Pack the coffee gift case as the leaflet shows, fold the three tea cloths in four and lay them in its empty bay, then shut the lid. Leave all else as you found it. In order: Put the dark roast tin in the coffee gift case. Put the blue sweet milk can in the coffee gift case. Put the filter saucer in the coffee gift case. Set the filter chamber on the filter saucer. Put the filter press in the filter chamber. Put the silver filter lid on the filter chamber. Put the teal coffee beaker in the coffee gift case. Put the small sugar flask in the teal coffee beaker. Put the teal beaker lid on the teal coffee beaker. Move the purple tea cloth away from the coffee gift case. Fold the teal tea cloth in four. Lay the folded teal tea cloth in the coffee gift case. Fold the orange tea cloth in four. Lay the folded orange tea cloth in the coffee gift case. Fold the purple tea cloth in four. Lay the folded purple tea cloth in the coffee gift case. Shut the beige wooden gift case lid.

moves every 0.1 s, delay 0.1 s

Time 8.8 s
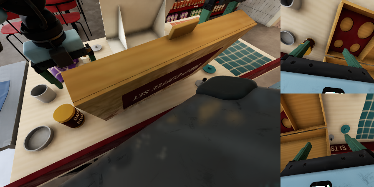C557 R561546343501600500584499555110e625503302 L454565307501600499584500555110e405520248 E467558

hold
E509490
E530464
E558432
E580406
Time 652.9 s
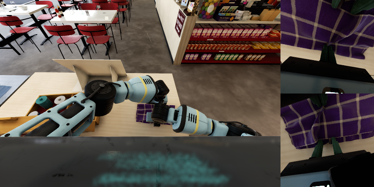C551 R525655318501597524600500495040e597603280 L529656345501600509400500504002e469570303 E500552

hold
R500501500500500500511
hold
hold
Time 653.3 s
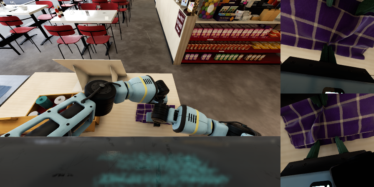C551 R525655318501597524600500495051e597603280 L529656345501600509400500504002e469570303 E500552

hold
R501500500
R501498500500500500497
R500497500
R500496500500500501493
R502497500
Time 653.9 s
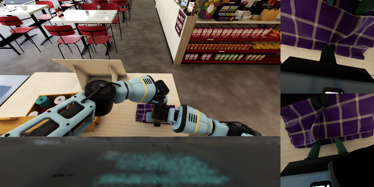C551 R525654318501597524600500495042e598602280 L529656345501600509400500504002e469570303 E500552

R504498500500500500492
R505499500501501500500
R505500500501501500495
R505500500
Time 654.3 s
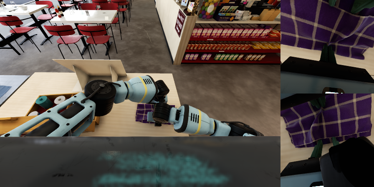C551 R527653318501597525600501494028e600602279 L529656345501600509400500504002e469570303 E500552

R504500500501500500500
hold
hold
R500502500
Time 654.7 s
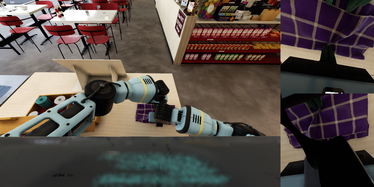C551 R528653318501597526600501494028e601602278 L529656345501600509400500504002e469570303 E500552

R500504500
R500505500
R500505501
hold
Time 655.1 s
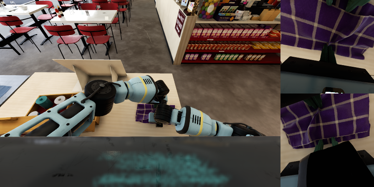C551 R528655318501597526600501494028e600602278 L529656345501600509400500504002e469570303 E500552

R500501500
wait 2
R500501500500500500494
hold
R500502500
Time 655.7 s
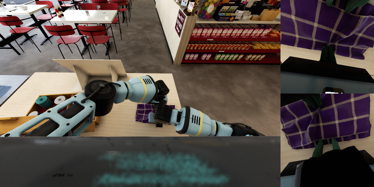C551 R528655318501597526600500494022e600602278 L529656345501600509400500504002e469570303 E500552

hold
R500502500499500500496
hold
R500502500500500500500
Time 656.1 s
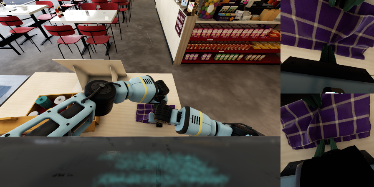C551 R528655318501597525600500494018e600602278 L529656345501600509400500504002e469570303 E500552

hold
hold
hold
R500502500500500500493
hold
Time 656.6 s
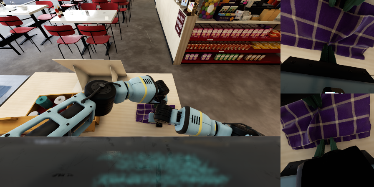C551 R528655318501597526600500494018e600603278 L529656345501600509400500504002e469570303 E500552

hold
hold
R500502500500500500496
hold
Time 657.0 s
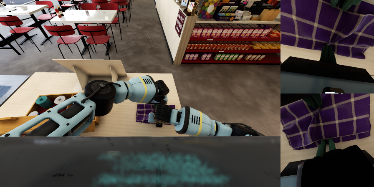C551 R528655318501597526600500494006e600603278 L529656345501600509400500504002e469570303 E500552

R501502500
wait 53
R501501500 L500501500
R501499500499500500500 L500500500
R500497500e501496504 L500498500
R500495500500500500495 L500495500
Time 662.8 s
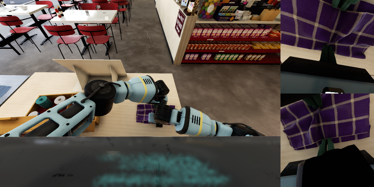C551 R528655318501597526600500494005e600602278 L529655344501600509400500504002e468570303 E500552

R500493500 L500492501
R500493499 L500492500
R500492500 L500492500
R500492500 L499492500
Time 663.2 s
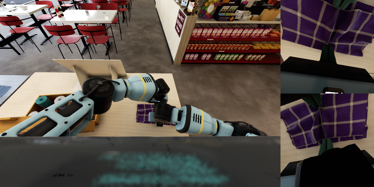C551 R528652318501597526600500494002e601601279 L529652345501600509400500504002e467567305 E500552

R500492500 L500492500
R500492500499500500500 L500492499500499500500
R500493500 L500493499
R500495500 L500495500
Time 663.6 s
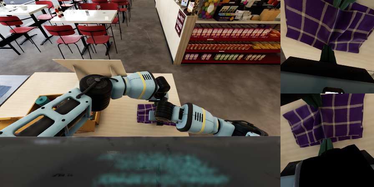C551 R528648318501597525600501494002e601600280 L529648345501600509400500503002e466565306 E500552

R499496500 L500496500
R499497500 L500497500
hold
hold
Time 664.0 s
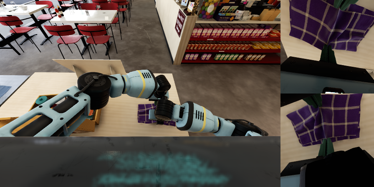C551 R528646318501597525600500494002e601600281 L529647345501600509400500503002e465564306 E500552

hold
R501498499 L500498500
R501496499 L500496500499500500500
R500493500 L500493500
R500491500 L500491500499500500500
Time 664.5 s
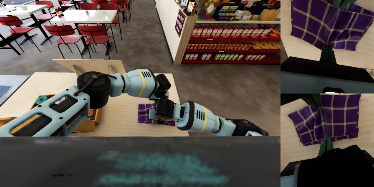C551 R528644318501597525600500494002e601599281 L529644345501600508400500503002e465563306 E500552

R500488500499499499500 L499487500
R500485499 L499485499498500501500
R500482499500499500500 L500483499
R501481499500498500500 L500481500498500500500
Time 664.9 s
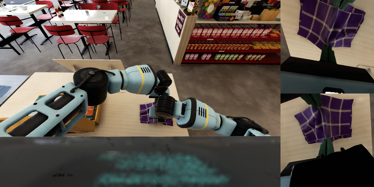C551 R528638317501597525600500495002e601598283 L529638344500600506400500503002e464560308 E500552

R501481500 L499480500498500500500
R500480500499498500500 L498480499497500500500
R499480500499497500500e500490510 L498480500497499500500
R499480500499497499500e501484513 L497480500498498500500
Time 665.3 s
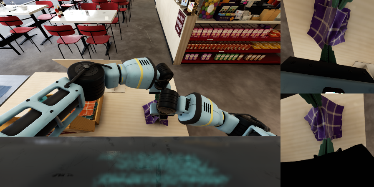C551 R528629317501597524600500499002e601594286 L528629344500600503400500503002e462555309 E500552

R499481500499497500500e502480515 L496481500498497500500
R498480500499497500500e503478515 L495480500498497500500
R498481500498496500500e503478515 L494482500498497500500
R498479500499496500500e503476514 L495480501498497500500
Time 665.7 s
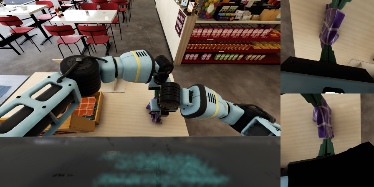C551 R528620317500597523600499504002e602585293 L526621345500600500400500498002e459550310 E500552

R498483500499497500500e503477512 L496483500497497500500
R498485500499497500500e502477511 L496484500
R499487500e502481509 L497488500499498501500
R499489500499498500500e502485506 L497490500499498500500
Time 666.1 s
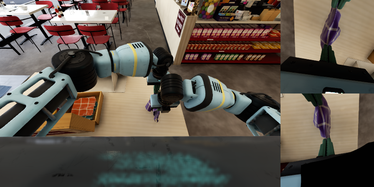C551 R527613317499598521600499508002e603575298 L525614345500600497400500495002e457547311 E500552

R500492500e502488505 L498492500499499500500
R500495501500499500500e502490504 L499494501499499500500
R500498500 L500498500
hold
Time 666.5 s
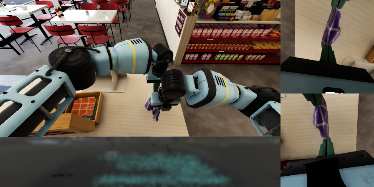C551 R527611317499598521600499509002e603571299 L524611345500600496400500493002e457545311 E500552

hold
hold
hold
hold
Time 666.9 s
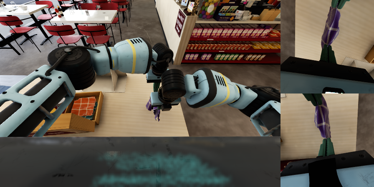C551 R527611317499598521600499509002e603571299 L524611345500600496400500493002e457545311 E500552

hold
hold
hold
hold
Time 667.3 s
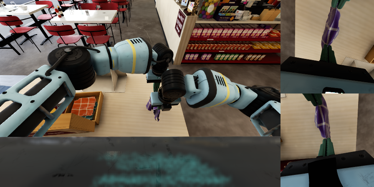C551 R527611317499598521600499509002e603571299 L524611345500600496400500493002e457545311 E500552

hold
hold
hold
hold
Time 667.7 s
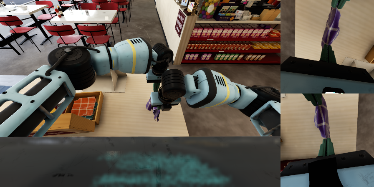C551 R527611317499598521600499509002e603571299 L524611345500600496400500493002e457545311 E500552

hold
hold
hold
hold
